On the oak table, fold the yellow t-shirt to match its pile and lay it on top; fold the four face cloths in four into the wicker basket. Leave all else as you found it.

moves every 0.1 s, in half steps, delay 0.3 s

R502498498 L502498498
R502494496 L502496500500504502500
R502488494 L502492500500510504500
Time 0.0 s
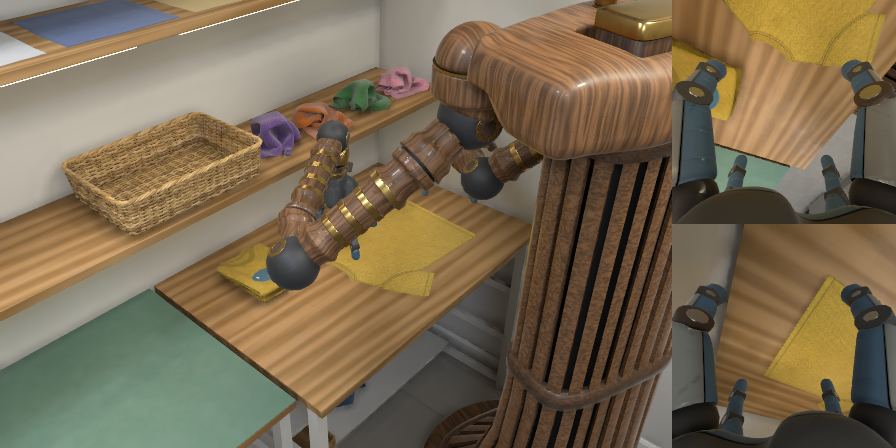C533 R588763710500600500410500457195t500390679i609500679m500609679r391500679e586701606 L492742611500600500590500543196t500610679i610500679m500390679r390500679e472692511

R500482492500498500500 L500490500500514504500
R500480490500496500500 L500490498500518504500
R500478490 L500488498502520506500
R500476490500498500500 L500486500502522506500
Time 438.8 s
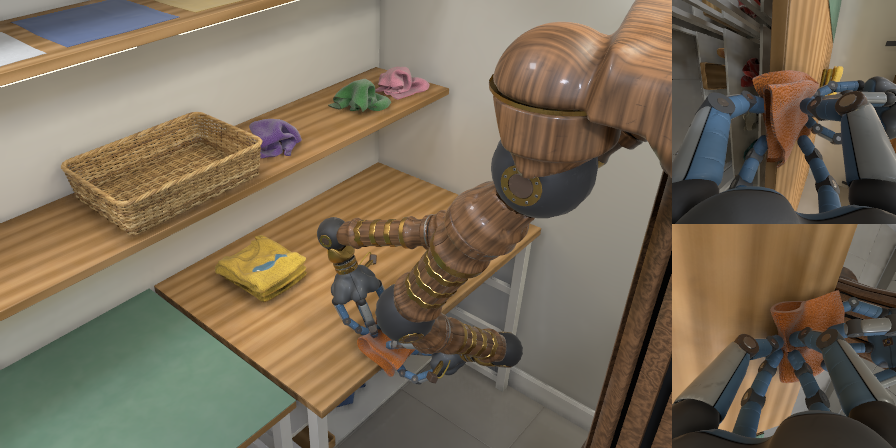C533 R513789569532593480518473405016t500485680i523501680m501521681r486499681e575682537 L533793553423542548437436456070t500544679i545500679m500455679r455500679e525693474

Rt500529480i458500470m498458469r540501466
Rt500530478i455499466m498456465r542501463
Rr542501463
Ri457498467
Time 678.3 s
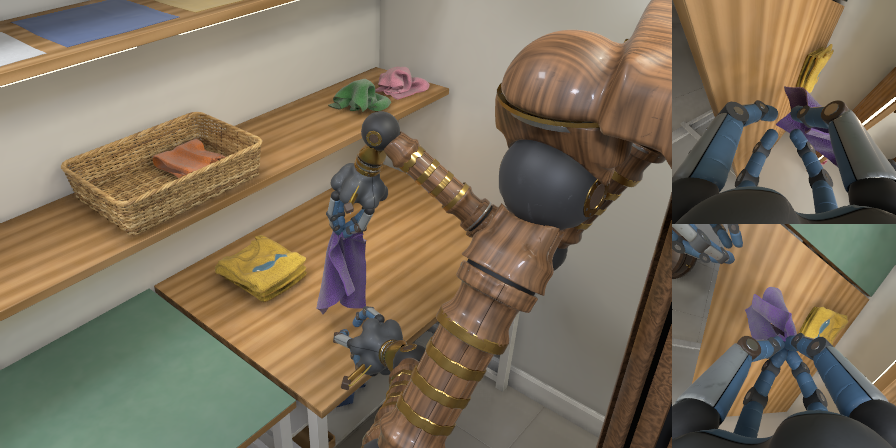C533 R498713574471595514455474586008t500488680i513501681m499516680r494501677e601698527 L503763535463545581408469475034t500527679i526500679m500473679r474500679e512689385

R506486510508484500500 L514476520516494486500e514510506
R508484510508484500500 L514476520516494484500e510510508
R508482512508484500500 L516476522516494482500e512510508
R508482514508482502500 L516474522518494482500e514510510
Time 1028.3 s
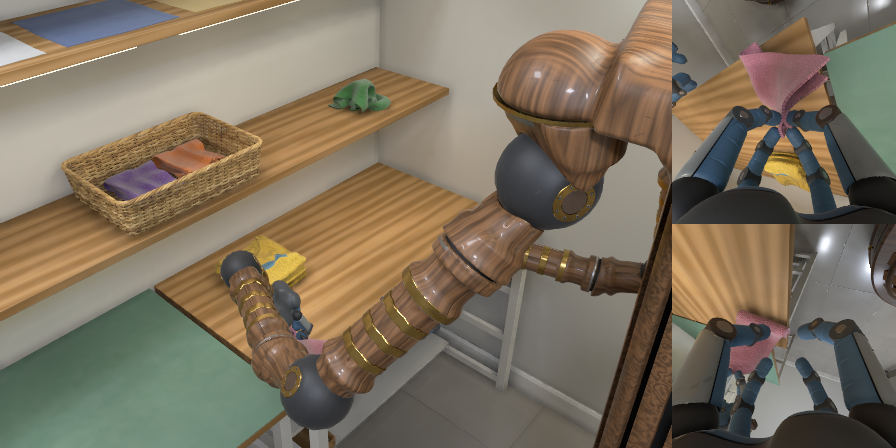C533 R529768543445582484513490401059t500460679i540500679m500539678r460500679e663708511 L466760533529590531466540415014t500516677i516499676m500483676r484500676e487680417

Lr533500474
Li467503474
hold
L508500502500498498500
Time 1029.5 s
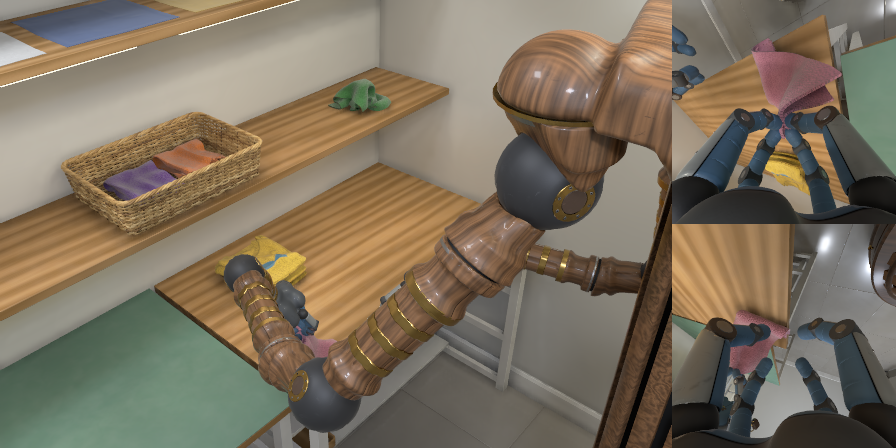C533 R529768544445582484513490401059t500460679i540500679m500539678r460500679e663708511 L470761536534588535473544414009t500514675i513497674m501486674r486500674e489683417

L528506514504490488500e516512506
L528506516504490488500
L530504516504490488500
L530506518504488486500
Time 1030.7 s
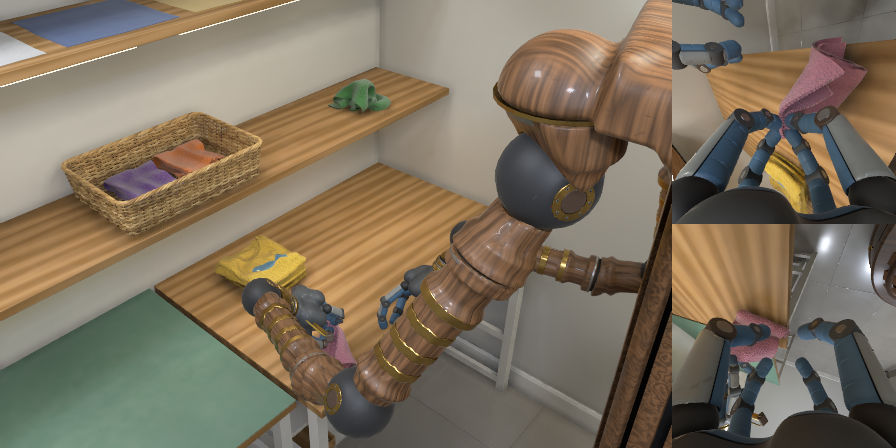C533 R529768544445582484513490401059t500460679i540500679m500539678r460500679e662708511 L487765547547572551510553416008t500514675i513497674m501486674r487500674e502692422

L512520502504492488500
L506520500506492488500
L504522496506492488500
L502522494504492488500
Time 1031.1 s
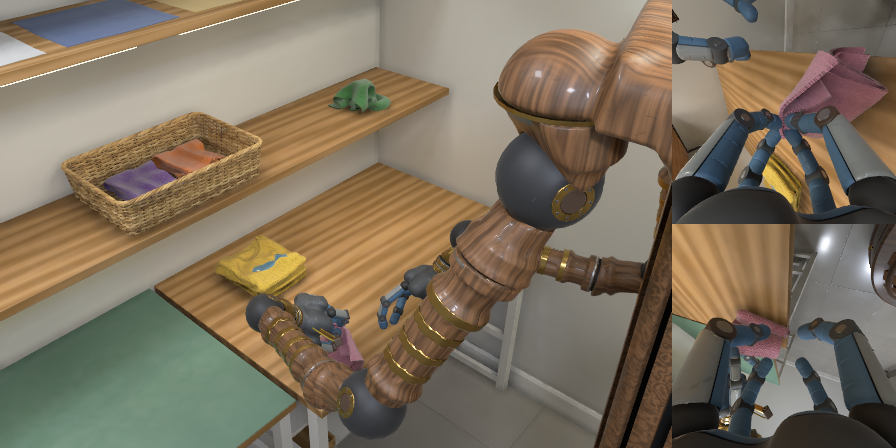C533 R529768544445582484513490401059t500460679i540500679m500539678r460500679e662708511 L491769549551565557523553419008t500514675i513497674m501486674r487500674e507695423

L500520494504494488500
L500520494504494490500
L500518494504494490500
L500516492504496492500
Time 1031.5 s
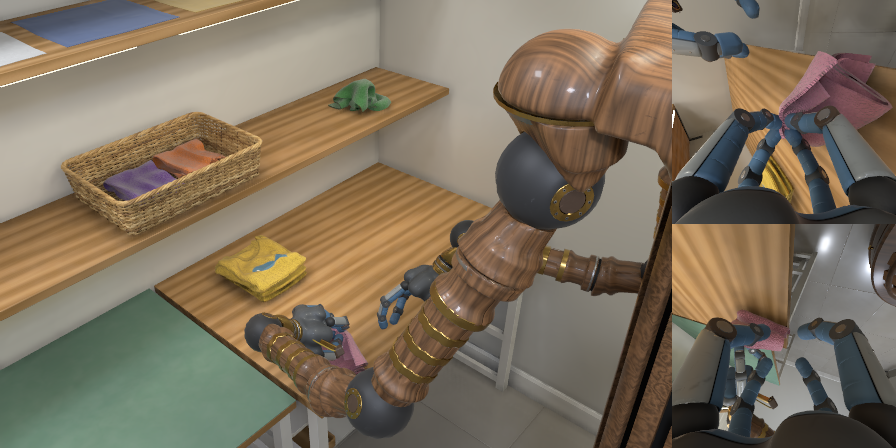C533 R529768544445582484513490401059t500460679i540500679m500539678r460500679e662708511 L491774548554557562533554422008t500514675i513497674m501486674r487500674e510697425

L500514494504496494500
L500508496
L500502498500500498500
hold
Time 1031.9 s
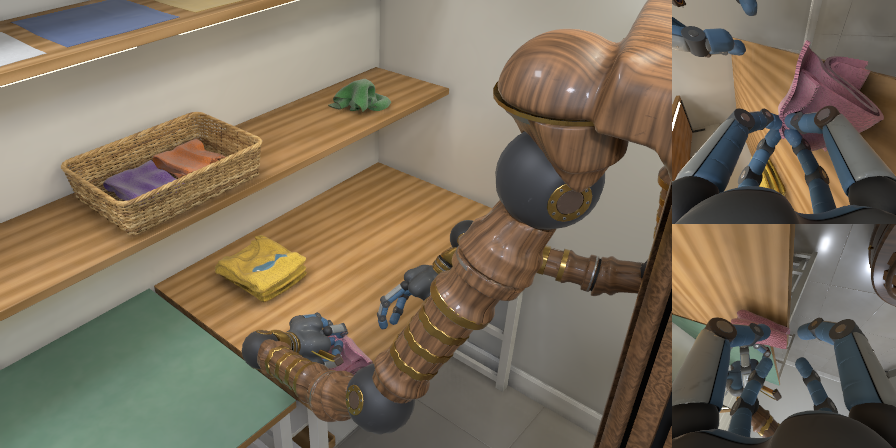C533 R529768544445582484513490401059t500460679i540500679m500539678r460500679e662708511 L491778547555551566539554425008t500514675i513497674m501486674r487500674e511697427

L502498500500500500500
hold
hold
Re502500512
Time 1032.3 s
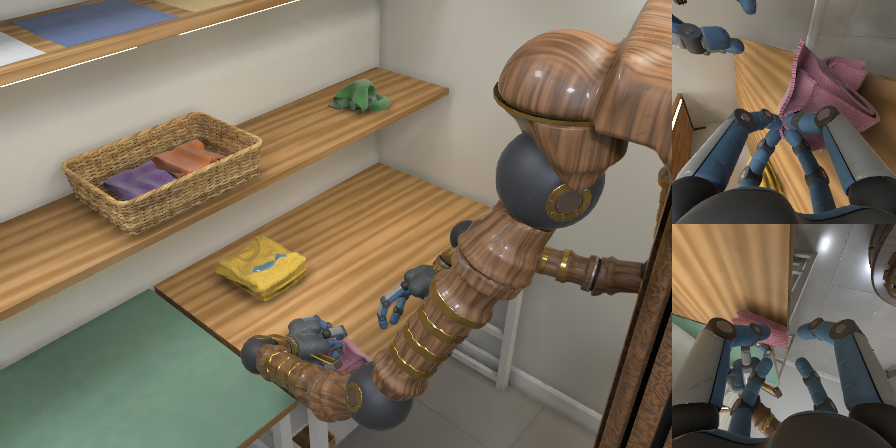C533 R529768544445582484513490401059t500460679i540500679m500539678r460500679e662708511 L490779547556550566540553426008t500514675i512497674m501486674r487500674e510697428

Le492496498
Re504500518
Re506498522 L502498498
hold
Re504498516
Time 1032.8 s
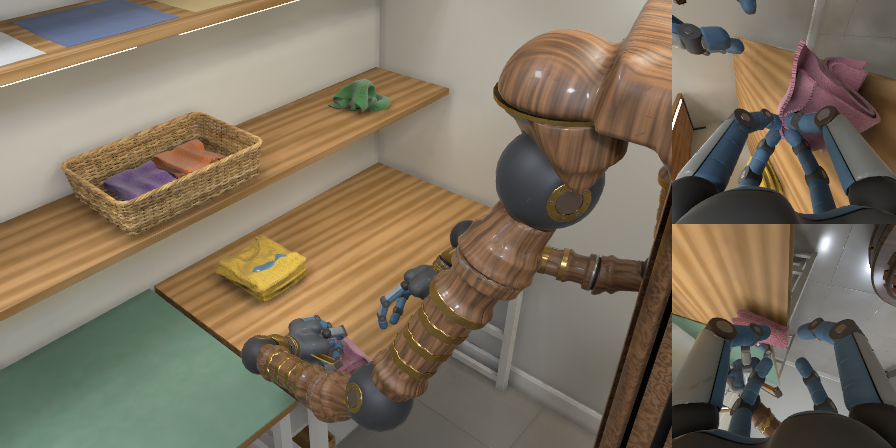C533 R529768543445582484514490401059t500460679i540500679m500539678r460500679e663708512 L490779547556550566540553426008t500514675i512497674m501486674r487500674e510697428

Re506498522
Re506498522
Re504498520
Re504498520
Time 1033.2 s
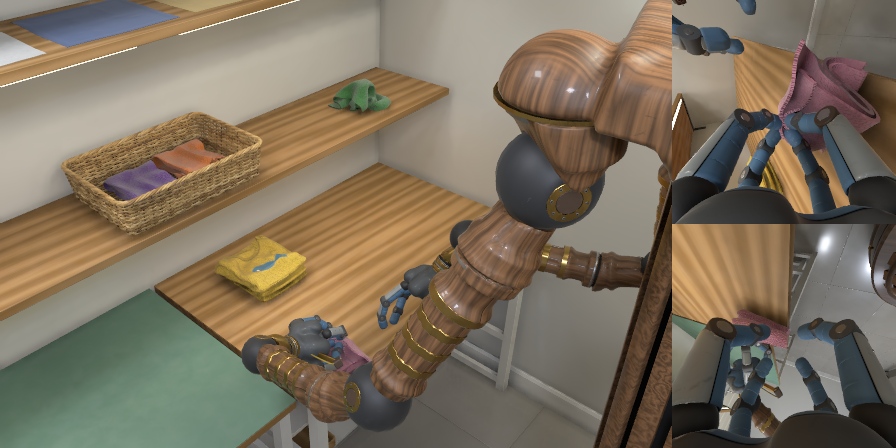C533 R529768544445582484513490401059t500460679i540500679m500539678r460500679e665707516 L490779547556550566540553426008t500514675i512497674m501486674r487500674e510696428

Re504498520
Re506496522
Re506496522
Re504496522
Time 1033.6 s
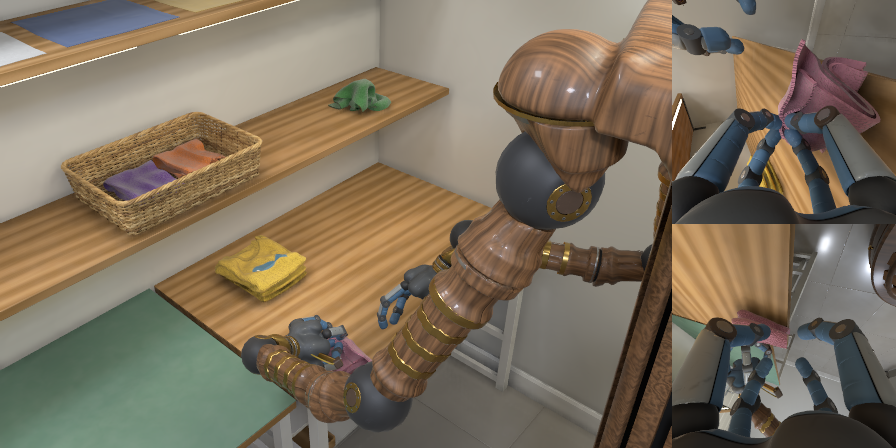C533 R529768544445582484514490401059t500460679i540500679m500539678r460500679e666707521 L490779547556550566540553426008t500514675i512497674m501486674r487500674e510696428

Re504496524
Re506496526
Re506494528
R502498500500500502500t500504500i497500500m500498500r504500500e506494526 L502496500
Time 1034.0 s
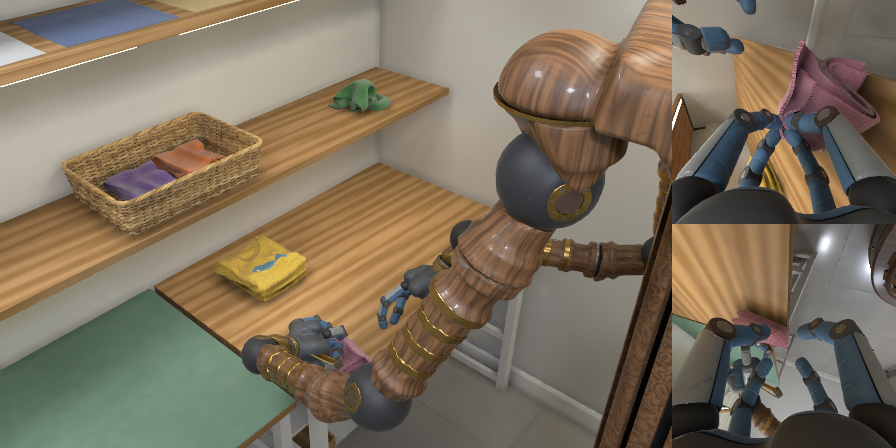C533 R529768544445582484513490401059t500460679i540500679m500539678r460500679e668706526 L490779547556550566540553426008t500514675i512497674m501486674r487500674e510696428

R506498498502502504500t500505500i495500500m500496500r505500500e512494518 L504492502498500504500
R510500496506502506500t500505500r505500500 L506488502494502506500
R510498494508502508500t500505500i495500500m500496500r505500500 L508486504492504508500
R512500496508502508500i496500500m500496500 L506484506490502510500
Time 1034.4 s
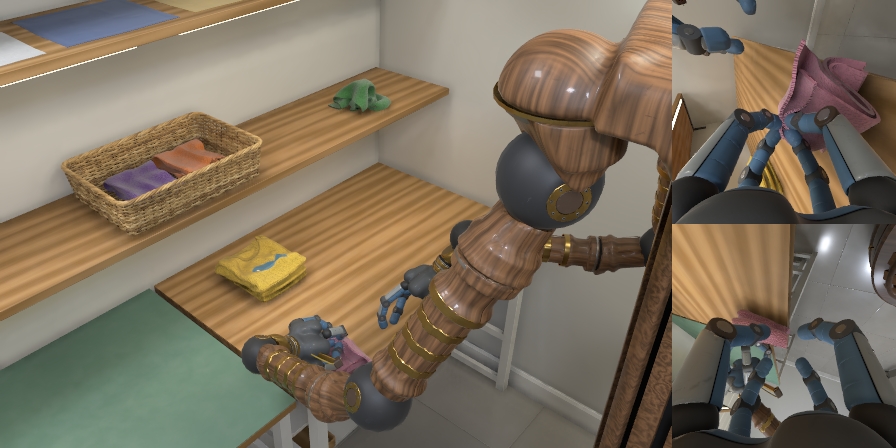C533 R529768544445582484513490401058t500461679i539500679m500539678r461500679e670704532 L490779547556550566540553426008t500514675i512497674m501486674r487500674e510696428

R512500496510502510500t500501499i498500499m500499500r502500499 L506484506490502510500
R512498494512504510500t500506498i492500497m500492498r509500497 L508484506490504510500
R512498494512504510500t500501500i499500500m500498500r501500500 L510482508488504510500
R514500492512504510500t500500501 L508480510488504512500
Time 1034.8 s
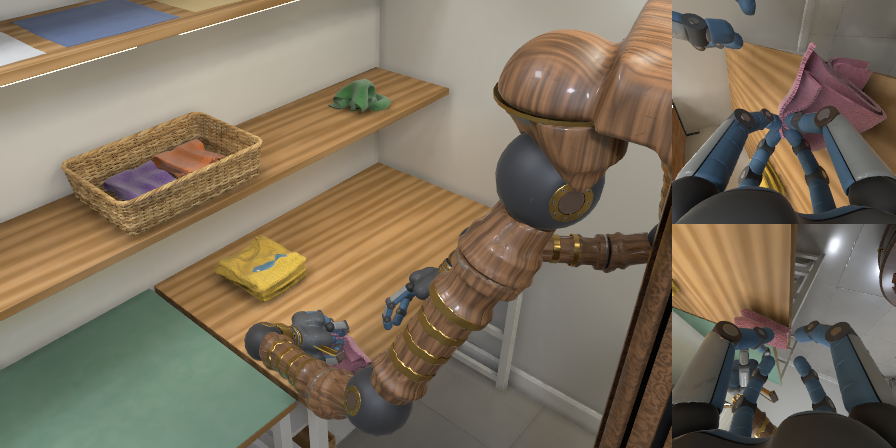C533 R531768543441580490512496401047t500468679i533500679m500534678r467500679e675703534 L492777548554557562536551422008t500514675i512497674m501486674r487500674e510697426

R514500492512504512500 L510480510488504514500
R514500492514504512500 L512478510488504514500
R514500494514504512500t500499500 L512478510486504514500e474484506
R514500494516504512500 L512480512486504514500e470482512
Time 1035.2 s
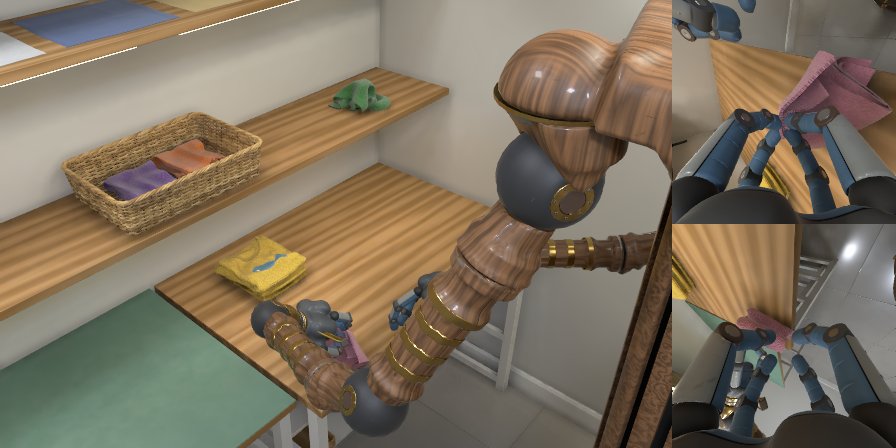C533 R533767542435576499509506401041t500470678i530500678m500531678r470500678e682701533 L493773550550567555530547417008t500514675i512497674m501486674r487500674e508696425

R516502494516506510500 L516480514486504514500e472482516
R514502492516506510500 L516480516486504516500
R512500494518506510500 L518480516486504516500
R514502494518506510500 L518482516486504516500
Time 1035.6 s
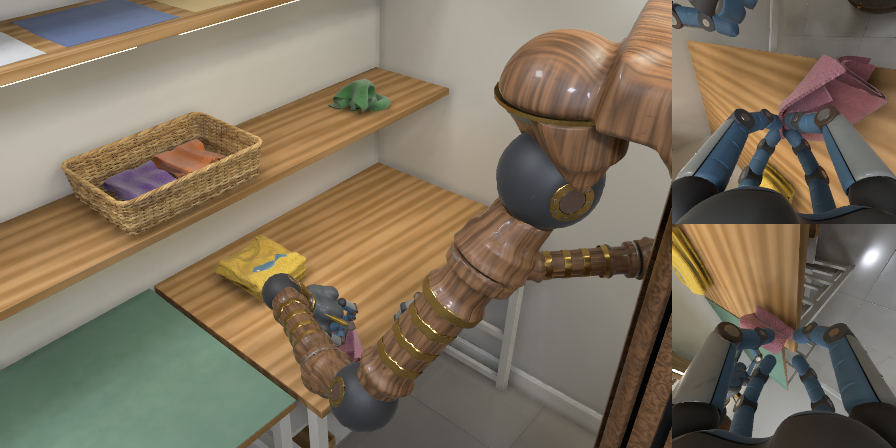C533 R535767542428569509505518402043t500468679i531500679m500531678r469500679e688699530 L495770552544577546522541411008t500514675i512497674m501486674r487500674e503693425

R514502494518506510500 L520484518486504516500
R512504496518506510500 L520486520484504516500
R512504496516506508500 L522488520486504516500
R512504496516506508500 L522488520486504518500
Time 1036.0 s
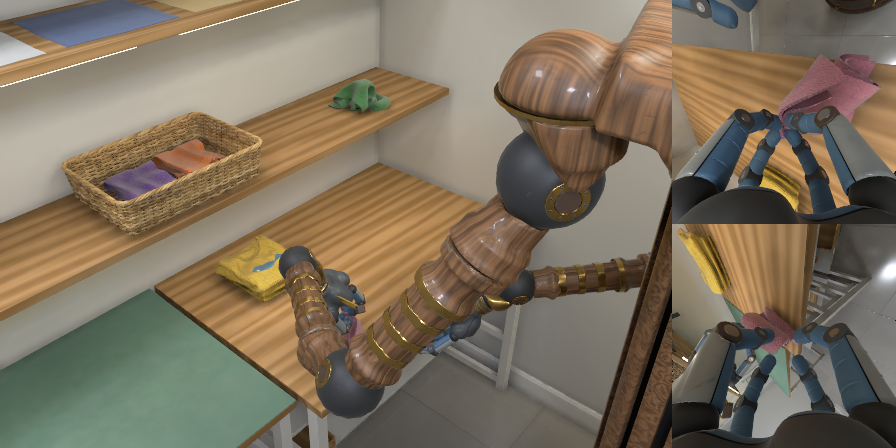C533 R538768541424562521499531405043t500468679i531500679m500531678r469500679e692698520 L498766556535586536515533407008t500514675i512497674m501486674r487500674e498689430

R510506496518506508500 L524490520486504516500
R510506498518508506500 L524492520486502516500
R508504498518508506500e486498432 L522496520488502514500
R508504498516506506500e484498442 L522498520488502514500
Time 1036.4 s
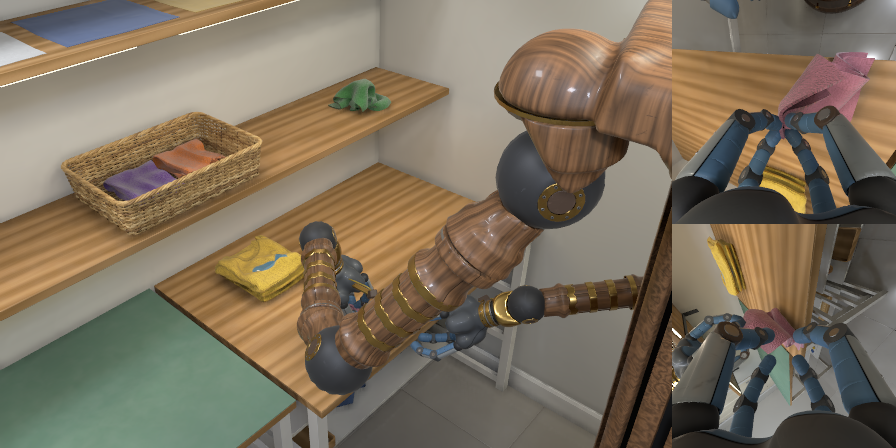C533 R540768541422553532493543410044t500468679i531500679m500531678r469500679e694698507 L502764560524594525508524403008t500514675i511497674m501486674r487500674e494685439

R508504500516506506500e482498440 L522500520488502512500
R506504500516506506500e478498440 L522502520488502512500
R506506498514506504500 L518502518490502512500
R506506498514506504500 L518502516490502510500
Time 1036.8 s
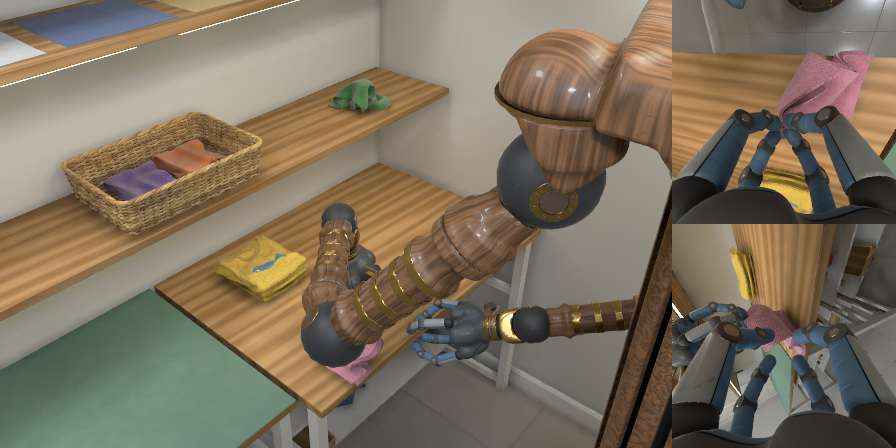C533 R542769541421545542486554417044t500468679i531500679m500531678r469500679e691697491 L506763564514598515505514401008t500514675i511497674m501486674r486500674e493682450

R506504498512504504500 L518502514490500510500
R504502498512504504500e496506520 L516502514492500508500
R504500500510504504500 L516502514494502508500
R502500498508504502500 L512500510494500506500
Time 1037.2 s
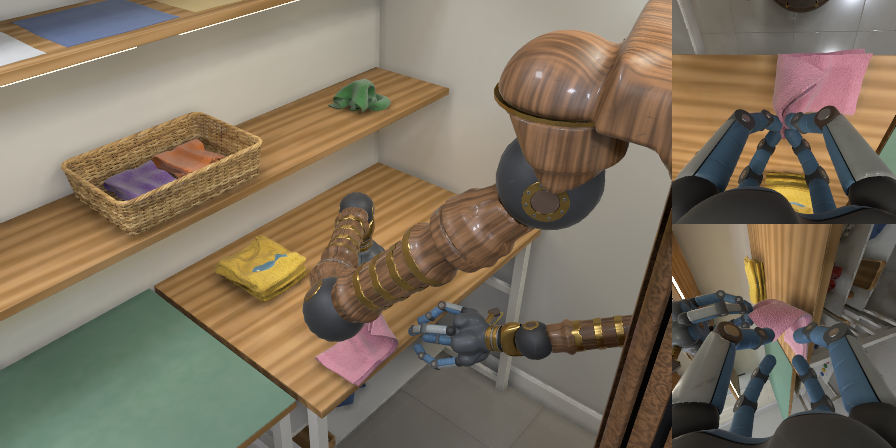C533 R543770541422537551480562424044t500468679i531500679m500531678r469500679e688697482 L510764568506600506502506400008t500514675i511497674m501486674r486500674e493678462

R502500498 L508498504
R502500498502500500500 L502498500500500502500
hold
hold
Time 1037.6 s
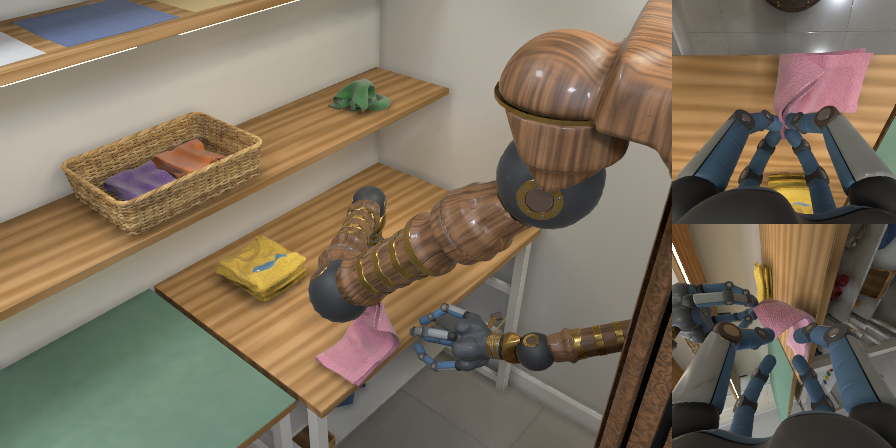C533 R544771541423531555476567429044t500468679i531500679m500531678r469500679e688698486 L513765571500600500502500400008t500514675i511496674m501486674r486500674e496676470

hold
hold
R500500498 L500500496
L498502496
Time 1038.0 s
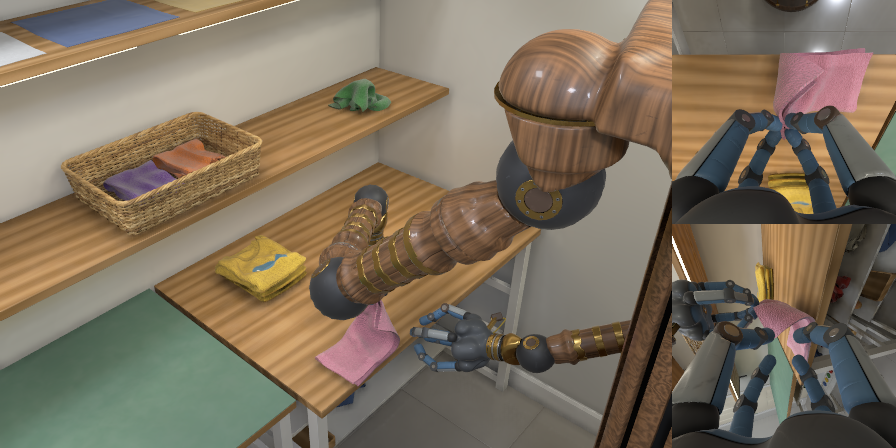C533 R544771541423531556476567430044t500468679i531500679m500531678r469500679e688698487 L513765571500600500502500400008t500514675i511496674m501486674r486500674e496676470

hold
R500498498
L502498498
hold
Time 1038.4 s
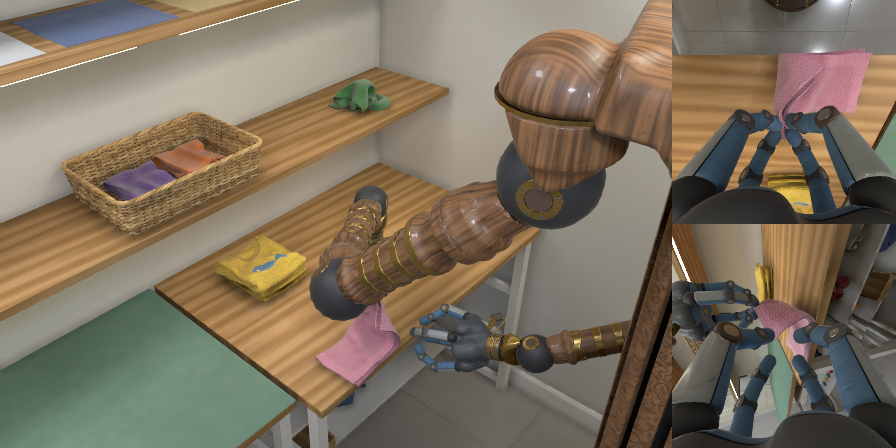C533 R544771541423531556476567430044t500468679i531500679m500531678r469500679e688698487 L513765571500600500502500400008t500514675i511496674m501486674r486500674e496676470

hold
hold
hold
hold
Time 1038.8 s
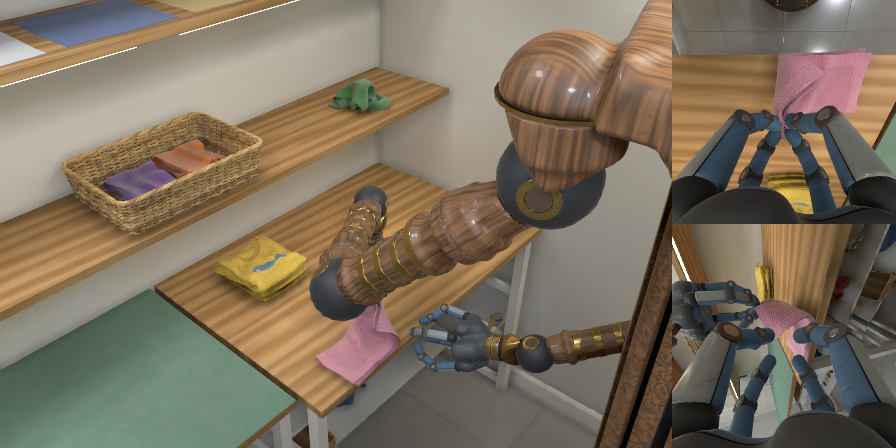C533 R543771541423531556476567430044t500468679i531500679m500531678r469500679e688698487 L513765571500600500502500400008t500514675i511496674m501486674r486500674e496676470

hold
hold
hold
hold
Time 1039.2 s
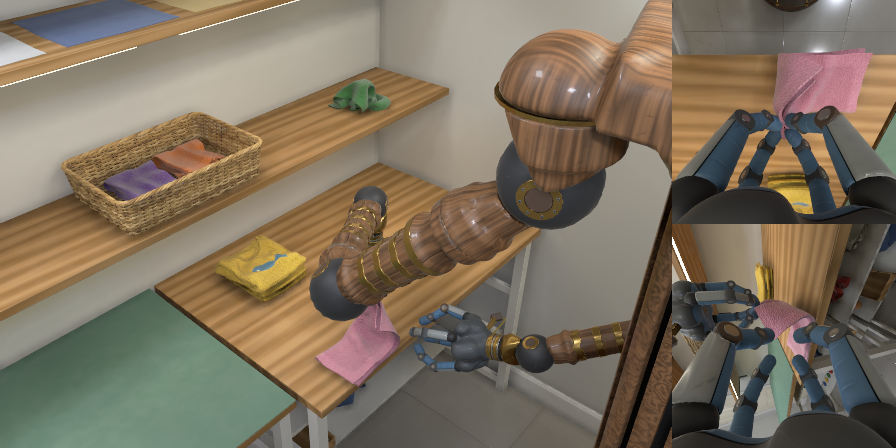C533 R543771541423531556476567430044t500468679i531500679m500531678r469500679e688698487 L513765571500600500502500400008t500514675i511496674m501486674r486500674e496676470

L498498496502500496500
L496498492506500492500e490502478
L492498490510500490500
L492500490510498490500
